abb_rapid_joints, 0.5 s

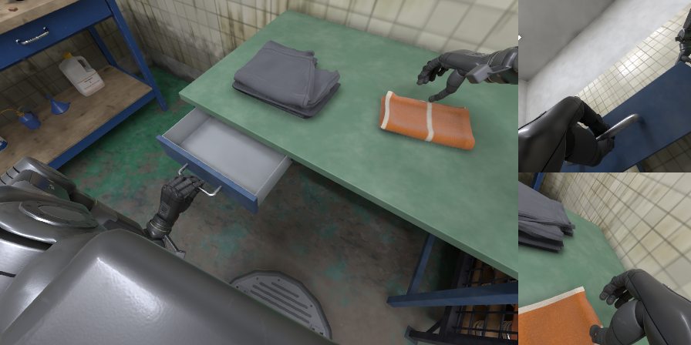R joints 91 24 -94 44 117 -38 -33, 736 -141 917, 18 16 -97, 74 62 24, 40, tips 15 19 124, 21 74 125, 4 74 125, -12 75 121, -28 77 109. L joints 23 62 -104 86 -101 -107 157, 306 352 740, 96 -18 -21, -20 4 -98, 0, tips 16 -40 123, 22 -49 125, 7 -44 122, -12 -46 121, -27 -54 110. Torso joints 251. Base. Head 26 54. Camera 98 33 1324, 46 25 -85, 43 -90 -3
T_ROB_R: MoveAbsJ [91.4,23.6,-93.7,44.1,116.8,-37.8,-32.9], vmax, fine, tool0;
T_ROB_R: g_MoveTo 40.4;
T_ROB_R: Set_thumb [15.1,18.9,124.3];
T_ROB_R: Set_index [20.9,74.2,125.5];
T_ROB_R: Set_middle [4.1,74.4,125.4];
T_ROB_R: Set_ring [-12.4,74.9,121.3];
T_ROB_R: Set_little [-27.7,76.8,109.4];
T_ROB_L: MoveAbsJ [22.6,62.2,-104.0,85.9,-101.3,-106.6,156.8], vmax, fine, tool0;
T_ROB_L: g_MoveTo 0.0;
T_ROB_L: Set_thumb [16.1,-40.5,123.2];
T_ROB_L: Set_index [21.6,-49.0,125.0];
T_ROB_L: Set_middle [6.6,-44.1,122.4];
T_ROB_L: Set_ring [-12.3,-45.7,121.0];
T_ROB_L: Set_little [-27.1,-54.4,109.5];
Set_torso [250.8];
Set_base [0.0,0.0,0.0];
Set_head [25.7,54.3];

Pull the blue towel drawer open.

T_ROB_R: MoveAbsJ [91.5,23.9,-93.8,44.6,116.7,-37.7,-32.6], vmax, fine, tool0;
T_ROB_R: g_MoveTo 40.2;
T_ROB_R: Set_thumb [14.9,18.4,124.3];
T_ROB_R: Set_index [20.9,74.3,125.5];
T_ROB_R: Set_middle [4.1,74.3,125.4];
T_ROB_R: Set_ring [-12.3,74.7,121.1];
T_ROB_R: Set_little [-28.2,76.4,109.0];
T_ROB_L: MoveAbsJ [21.1,62.9,-104.4,86.7,-101.7,-108.4,156.9], vmax, fine, tool0;
T_ROB_L: Set_thumb [16.2,-72.5,106.2];
T_ROB_L: Set_index [18.8,-29.0,114.6];
T_ROB_L: Set_middle [4.8,-39.7,119.1];
T_ROB_L: Set_ring [-11.2,-43.5,119.8];
T_ROB_L: Set_little [-25.3,-49.4,107.7];
